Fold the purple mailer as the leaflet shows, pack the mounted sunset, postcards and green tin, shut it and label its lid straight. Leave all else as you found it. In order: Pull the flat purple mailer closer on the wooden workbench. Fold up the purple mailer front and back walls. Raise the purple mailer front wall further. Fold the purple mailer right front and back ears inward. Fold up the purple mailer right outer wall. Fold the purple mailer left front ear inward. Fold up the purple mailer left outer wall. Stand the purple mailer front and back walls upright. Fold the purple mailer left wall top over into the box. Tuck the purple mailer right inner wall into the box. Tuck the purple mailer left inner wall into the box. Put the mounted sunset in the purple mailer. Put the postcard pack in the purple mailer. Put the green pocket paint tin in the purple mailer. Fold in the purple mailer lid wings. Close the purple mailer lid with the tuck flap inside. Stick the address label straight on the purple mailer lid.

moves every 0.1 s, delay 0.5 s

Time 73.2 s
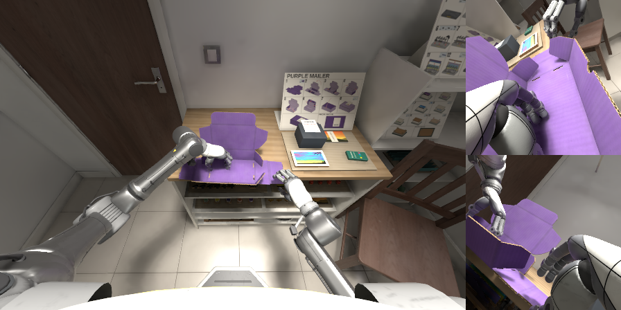C549 R550654342474567570475425562044t514521634i525581636m506581635r489582631e595637211 L486657366501600500403501474059t512487634i525412635m507411635r489411631e408622295 E500550

R492525495516506505500t499496500i500504500m500504500r500504500e469503514
R491530499516506505500t500499500i500501500m500500499r500501500e489507523
R491534502516505504500t499496500i500504500m500503500r500504500e501511533 Lt501494501
R491534505516505503500t499494500i500506500m500506500r500506500e507512542
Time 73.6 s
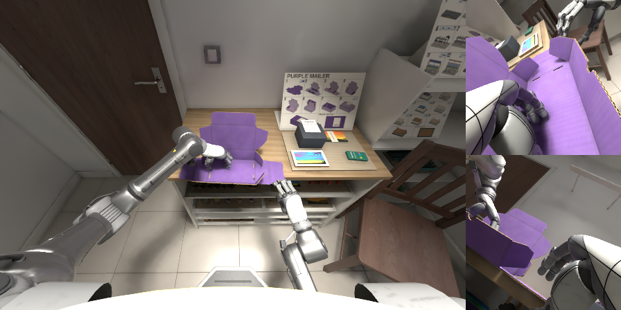C549 R548660336478548585487412546050t513518634i525584636m507584636r489584631e564639200 L486657366501600500403501474059t513487633i525412635m507411635r489411631e408622295 E500550

R495523505510504502500t499491500i500509500m500510501r500509500e507508531 Lt501494501
R498509503t498490500i500510500m500510500r500510500 Lm499502500
hold
hold
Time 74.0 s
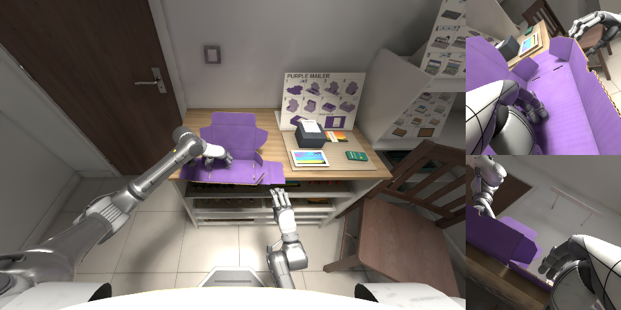C549 R545670334484524596496403524055t513515634i525587636m507586635r488587631e551641205 L486657366501600500403501474059t513486633i525412635m507411635r489411631e408622295 E500550

R501500508e508502506 Lt501495500
R502500516500499500500e513503513 Lm500501500
R502500519e510503516
R501500519
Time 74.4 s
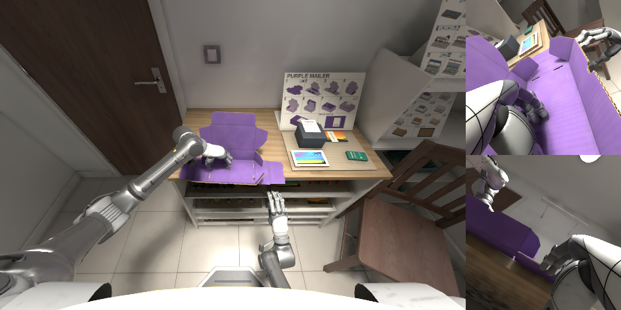C550 R543678335488512599499401512076t511505634i525597636m507597636r488598631e552644217 L486657366501600500404500474059t512486634i525412635m506411635r489411631e408622295 E500550

R502500518499499499500 Lm501501500
R502498517500499499500 Lm501501501
R503490511502497496500 Lm501500501
R504481506503495492500
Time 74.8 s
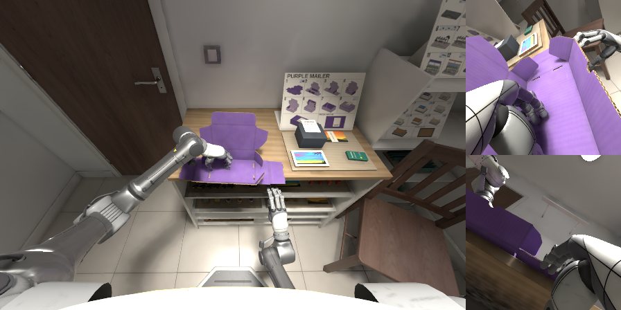C549 R544677339487512598499401512080t511503634i525599636m507599635r488600631e555645220 L486657366500600500403500474058t513486634i525412635m506412635r489411631e408622295 E500550

R505477502501493489500m500501500
R503477501498492486500
R501478500495492486500m500503500 Lt501496500m501498500
R498480499492493487500 Lm501498501
